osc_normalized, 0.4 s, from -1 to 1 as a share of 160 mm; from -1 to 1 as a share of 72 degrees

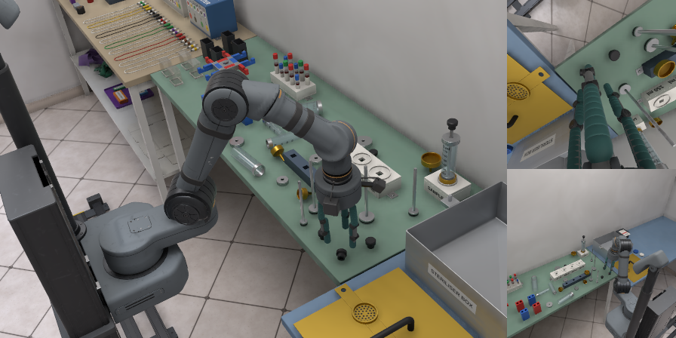R 509 -182 71, 6 8 -100, -19 98 7, 54. Base. Camera -36 -1043 1069, 30 74 -60, 88 -46 -13

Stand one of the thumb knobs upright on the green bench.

[0.004, 0.004, -0.094, -0.045, 0.034, -0.008, 0.15, 0.000, 0.000, 0.000]
